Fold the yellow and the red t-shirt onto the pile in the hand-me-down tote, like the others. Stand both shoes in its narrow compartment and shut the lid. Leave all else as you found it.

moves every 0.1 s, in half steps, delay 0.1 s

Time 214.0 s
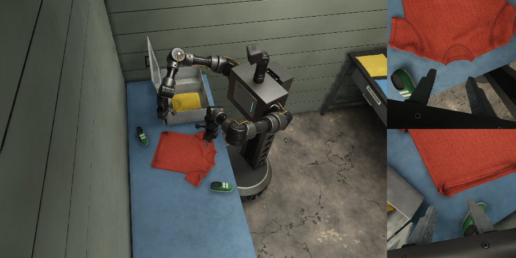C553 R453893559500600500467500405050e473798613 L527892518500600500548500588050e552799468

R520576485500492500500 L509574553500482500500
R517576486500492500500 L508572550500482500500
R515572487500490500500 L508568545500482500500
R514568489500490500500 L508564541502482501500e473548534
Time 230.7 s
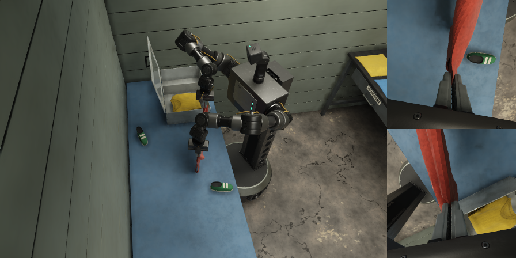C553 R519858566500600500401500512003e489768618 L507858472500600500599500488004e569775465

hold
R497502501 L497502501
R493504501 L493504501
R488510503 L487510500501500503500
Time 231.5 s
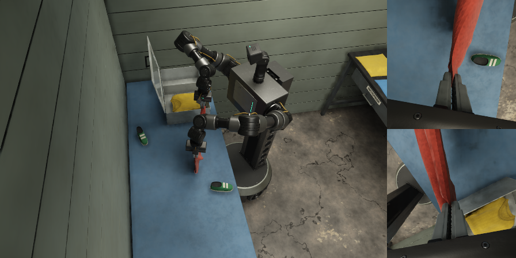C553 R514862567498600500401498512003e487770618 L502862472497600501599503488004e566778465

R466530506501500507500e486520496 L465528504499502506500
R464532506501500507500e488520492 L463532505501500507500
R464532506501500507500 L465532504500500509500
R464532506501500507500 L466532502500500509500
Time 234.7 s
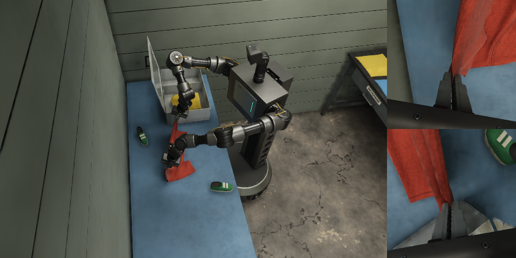C553 R469903573467594504406466511003e471802614 L457903478466594504593534488004e542819477

hold
L501498498
hold
hold
hold
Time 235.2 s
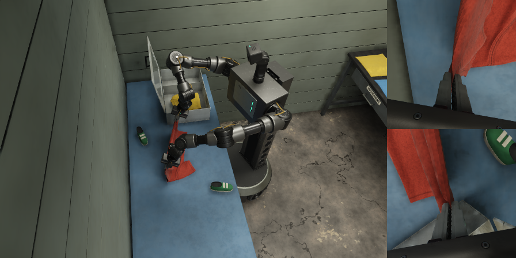C553 R469903573467594504406466511003e471802614 L457903478466594504593534488004e542819477

hold
hold
R504500500 L504500500
R511500501 L510500498
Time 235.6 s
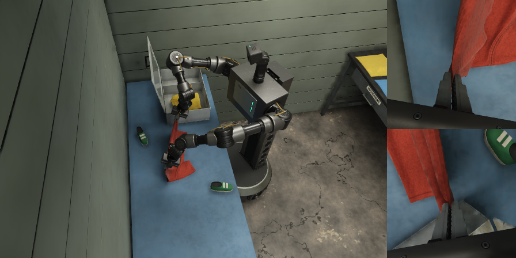C553 R469903573467594504406466511003e471802614 L457903478466594504593534488004e542819476

R519500498 L519500498
R526502497 L526500497
R535504496 L533504495e524496458
R539506496 L537506495
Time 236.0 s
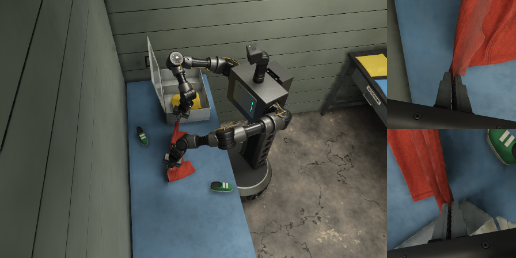C553 R473903572467594504407466511003e472802611 L461903477466594504593534488004e545817471

R539508496 L539510496
R539510496501502503500 L539510496
R539512496e509502456 L539512496
R537514495e512502455 L537514495499500502500
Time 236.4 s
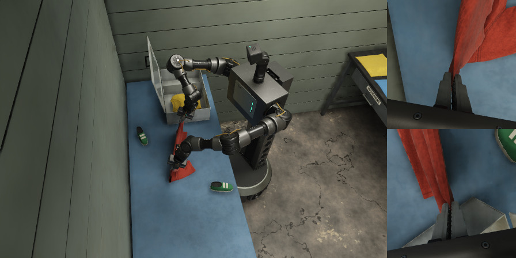C553 R480905571466594504407465512003e473803603 L469905476466594504593534488004e550816463

R535516496 L536516494
R534518498 L533518495
R532522497 L530520496
R530524496e512512459 L529526498
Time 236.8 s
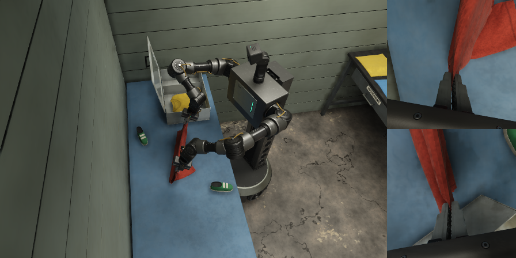C553 R487908571466594505407465512003e475806595 L476908475465594504593535488004e555817457

R530528496e517504453 L528530496
R528530496e517510455 L530532496
R528532497e511522461 L528532496
R527534499e510532465 L526532497
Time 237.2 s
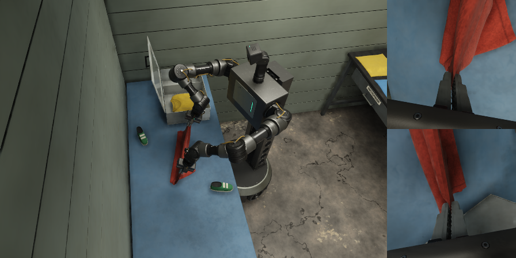C553 R493914570466594505407465512003e478809586 L482914475466594504593535488004e557820453

R527534499e509534467 L525534498
R528534497e511538466 L528534497
R526532497500500500500e512534468 L528530497
R528532497e516532466 L528532497
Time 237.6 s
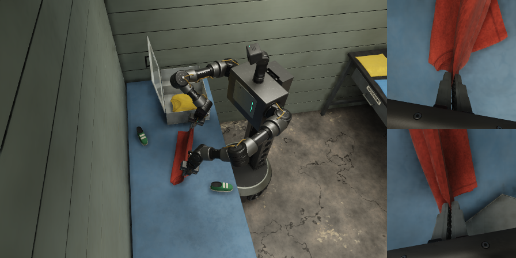C553 R498921569466594505407466512003e480816580 L487921474466594504593535488004e560824450

R528530497 L526532497
R526530497 L526532497
R525532498 L525530498
R525532498 L526532497
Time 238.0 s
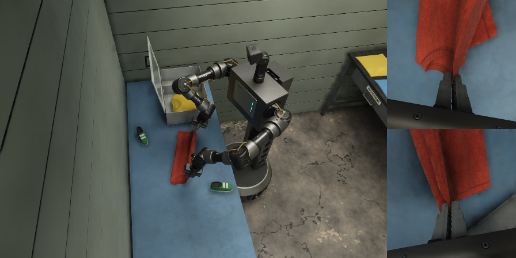C553 R503927568466594504407466512003e483823574 L492927474466594504593535488004e562827448

R525532498 L525532498
R523532497 L523532497500500500500
R521528498 L521528498e514528489
R516524499 L517522497e514526489
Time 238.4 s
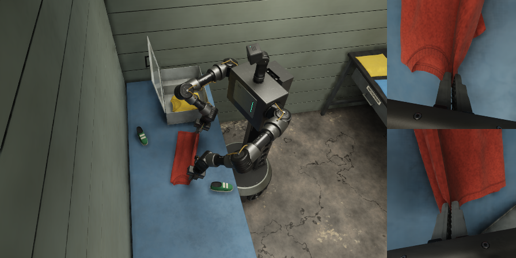C553 R508934568466594505407466512003e487830569 L497934473466594504593534488004e565832445

R512516499 L512516499e513520491
R509512500 L507512499
hold
hold
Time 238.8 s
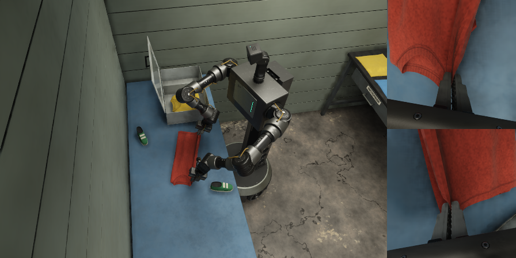C553 R510937568466594504407466512003e488833568 L499937473466594504593534488004e566835444

hold
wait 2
R497494501 L499494502
R493486501 L496490500
R486474502 L491482500
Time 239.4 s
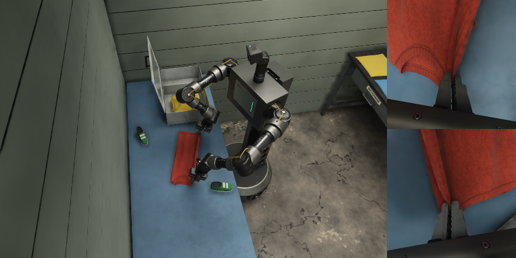C553 R510936568466594504407466512003e488832568 L499936473466594504593534488004e566835444

R481466502 L488478501
R476460504 L485472504
R474462503 L483472503
R473468505 L481476502
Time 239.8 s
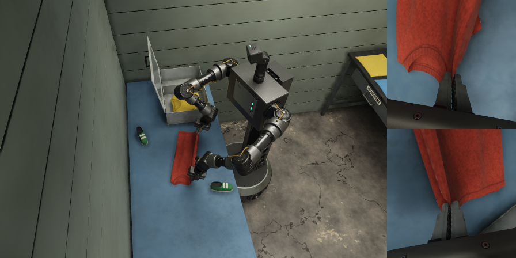C553 R506929568466594504407466512003e484824573 L496932473466594504593534488004e565832445

R474474503 L483482503
R472482504 L483488503
R472490504500498500500 L483492503
R470500504 L481498502
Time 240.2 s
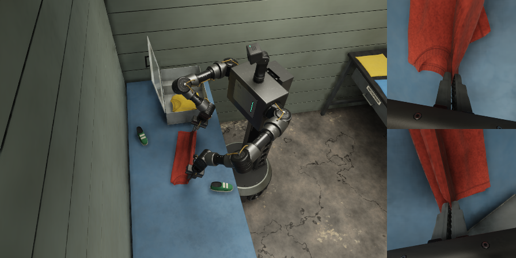C553 R501925569466594504407466512003e480819579 L493928474466594504593534488004e563830447

R468506503 L479500502
R468510503 L479504502
R472512504 L481504502
R479512503e493506515 L488506503
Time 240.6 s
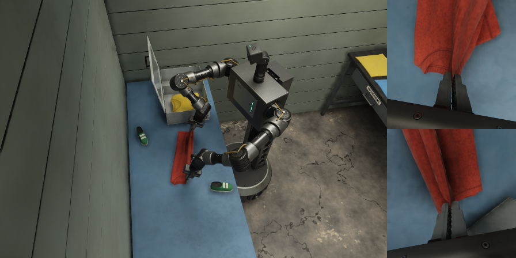C553 R495926569466594504407466511003e477820585 L489929474466594504593534488004e560831449

R488514503 L493506501e490502508
R496516500 L498508499
R500516500 L501508498
R504520500 L504514500
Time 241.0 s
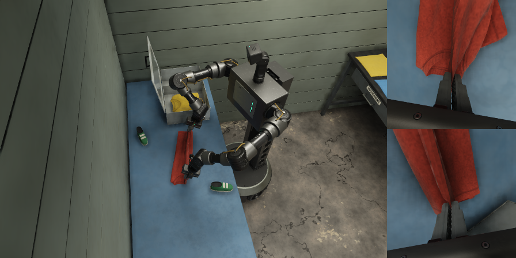C553 R492929570466594504407466511003e476822586 L487930474466594504593534488004e559832451

R506518501 L505514498
R509516500 L505512498
R513512500 L508510497
R521508497 L512508499
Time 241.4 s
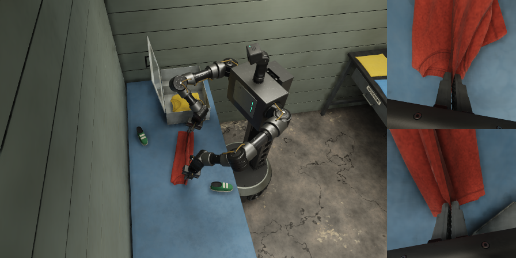C553 R494932570466594504407466511003e477826584 L488933474466594504593534488004e560833450

R528508497 L516508499
R534506498 L519506498
R537506497 L521506497
R535506496 L521506497
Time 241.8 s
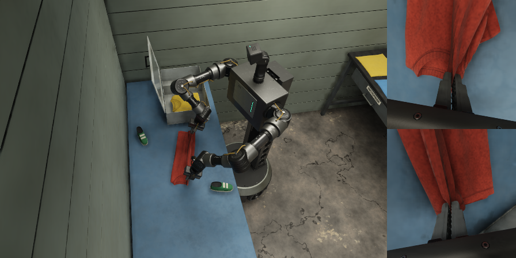C553 R499934569466594504407466511003e480829578 L491934474466594504593534488004e562834448

R532508497 L521508498501500498500
R530508496 L519508498
R530508496501500498500 L521508498
R528508497 L519506498498500499500
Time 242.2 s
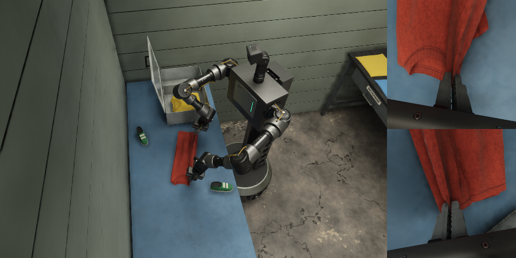C553 R506935568466594504407466511003e484831573 L496936473467594504593534489004e564835446

R525506498 L517504497
R519504498499500497500 L513502500501500498500
R513502500 L509502500
hold
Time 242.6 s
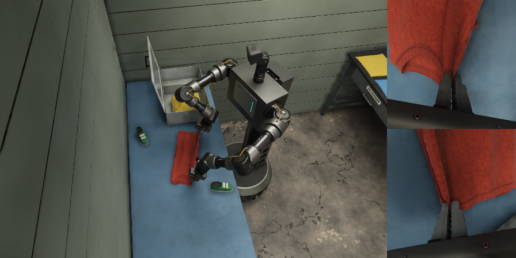C553 R510936568468595504406467511003e486833570 L499936473468594504594533489004e566835445

hold
R500500500
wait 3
R500498500500500500517 L500498500500500500516
R500498500500500500537 L500496500500500500536
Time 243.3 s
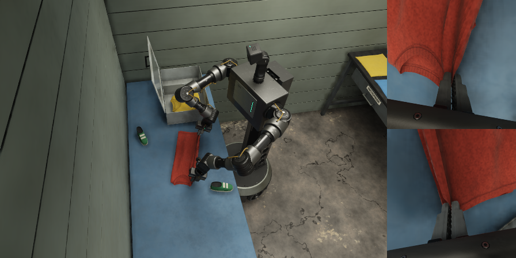C553 R511937568468595504406468511003e486833570 L499937473468595504594532489004e566835445

R500496500
L502496501
R500496500
R500496500 L500496500
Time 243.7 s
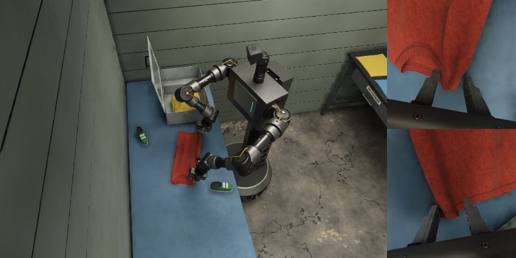C553 R511936568468595504406468511040e486833570 L499936473468595504594533489040e566834445

hold
L500498500
hold
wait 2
R502490501499500497500 L500490500499500497500
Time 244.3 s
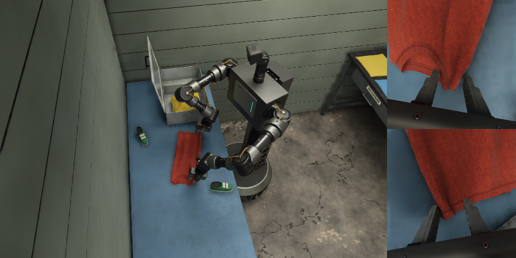C553 R511936568468595504406468511040e486832570 L499936473468595504594533489040e566834444

R502478501499500493505e490472508 L500478500497500492505
R501460503499500488500e476450533 L497460501497500488500e477460516
R499446502499500484507 L499446502498498481508
R496436500498496481500 L499434502498494481500
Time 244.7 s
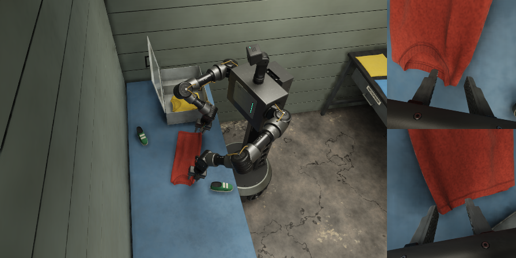C553 R511928568475597503404474511047e482824576 L499929472475597503596525489048e563828447

R496438500500490480500 L503438503498490481500
R491438496502482486500 L503438503500482485500
R486440491502474490500 L502440505501474489500
R482442487502470492500 L503440508502470492500
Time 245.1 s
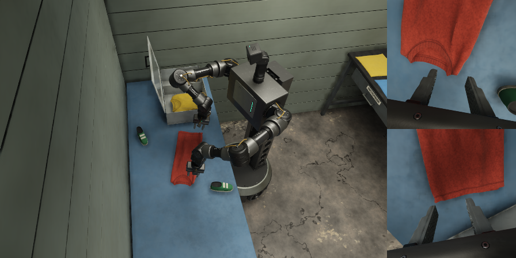C553 R509916567485599501401485500047e476812588 L499916473485599500599515500048e560819451

R478444485501470494500 L503444512502470492500
R474444486503470495500 L501444518503470493500
R468448483503470495500e497450545 L502448521503470495500
R464448479503470493500 L503448521501470494500
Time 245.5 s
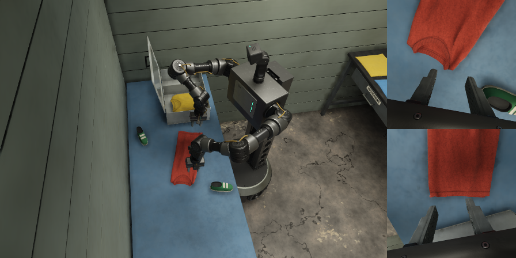C553 R504905564489599500403489479047e475802598 L500905476489599499597511521048e559813453

R463452476502470492500 L507452523502470492500
R459456474501470494500 L507456528502470492500e491470520
R453458472501470494500 L505458531503470493500e490470522
R451460468503470495500 L506462534501470494500e491466524
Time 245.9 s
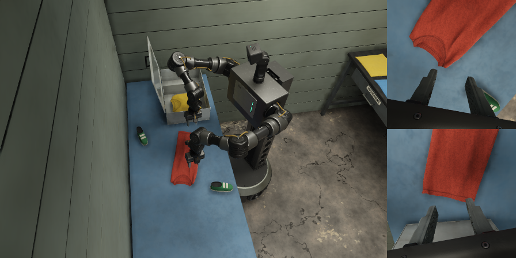C553 R496896559494600499409494460047e475796606 L501896482494600499591506541048e557807457

R450464466503472495500 L508464535503472495500e490464526
R450470466503472495500 L511470534501474494500e491468524
R452476471501476494500 L510476531503476493500e492472523
R463486476500482496500 L508484526503482495500e493478519
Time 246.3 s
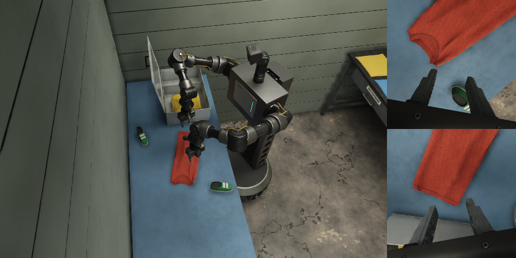C553 R486890553499600500418499443047e476793607 L503890488499600499582502557048e555801462

R474492484501488498500 L506490516502488496500e499482513
R488496492
L503498503500498500500
hold
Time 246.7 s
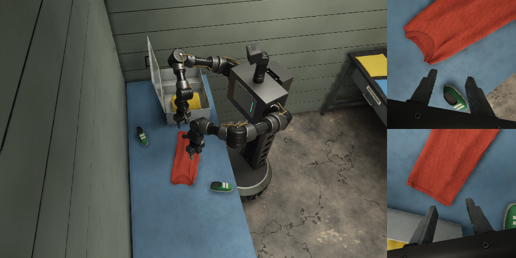C553 R482889551500600500421500439047e476793606 L504889490500600500579500561048e555799463

R500500500
hold
hold
R496504494500496500500 L503504503500496500500
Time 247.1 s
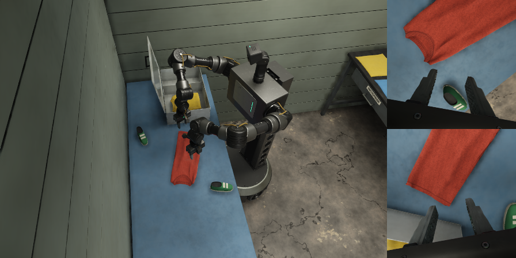C553 R482889551500600500421500439047e476793606 L503889491500600499579500561048e555799463

R492506488500492500500 L504508511500492500500
R488514479498486499500 L506514520502486501500
R482520472498480499500 L509518528502480501500
R478526466498476499500 L511526534502476501500
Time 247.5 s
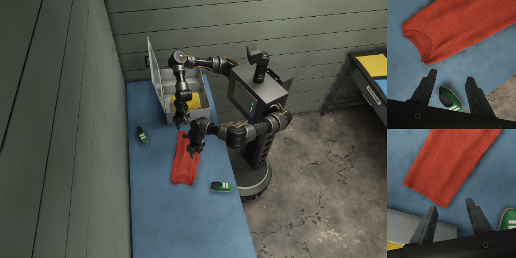C553 R480891547500600499427500432047e476795603 L505891494500600500573500568048e554801463

R476530460498472499500 L510530535501472503500
R478534461499472497500 L508536535501472503500
R479536464499472497500 L508536535501472503500
R483538466498472499500 L506540534502472501500
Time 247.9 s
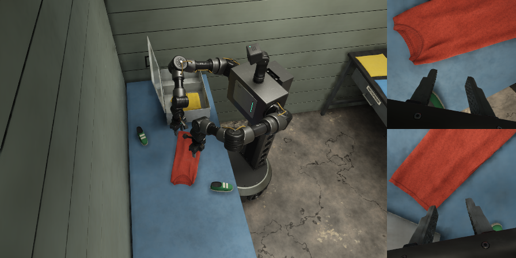C553 R476898539502600499441501419047e477800596 L507898501498600500559501581048e552807464

R484542468498470499500 L506542534502470501500
R488544468498470499500 L505544531502472501500
R489546471498472499503 L504546530501472503500
R492546470498472499500 L503546528501472503500e484536515
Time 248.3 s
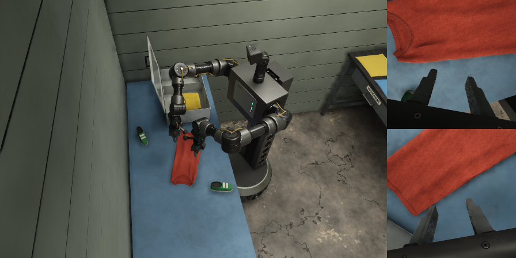C553 R473907533503600499459500409047e478806588 L508907507497600501542500591048e549815466

R493548472500472500500e506544468 L501548527501472503500e487534514
R495550473498472499500 L502550525502472501500
R497552477498472499500 L498550523501472503500
R498550479498474499500 L498550523501474503500
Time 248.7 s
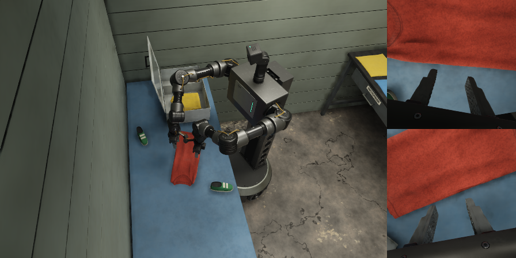C553 R471916528505600499477500403050e479815582 L508916512496600501523500597048e546822469

R503552479498476499500e510554474 L498554523501476503500
R504556482500486500500 L496556518502484501500
R506560483500494500500 L494560517
R507560485 L493560515500500500500
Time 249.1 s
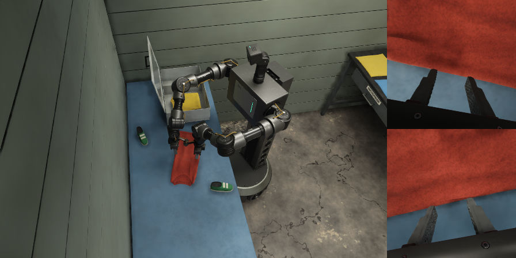C553 R472928524505600499488500401050e481825577 L507928516495600501512499599048e544832472

R508556488e510556487 L495556511
R508544493e506550492 L494542508
R504528495e505530494 L495526506
L498514504
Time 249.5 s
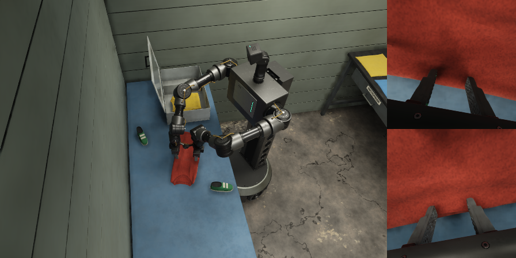C553 R473937522505600499488500401050e483834574 L506937518495600501512500599048e542838476

R501502498
R503498499500500500497
R502500501500500500496
R500500500500500500509
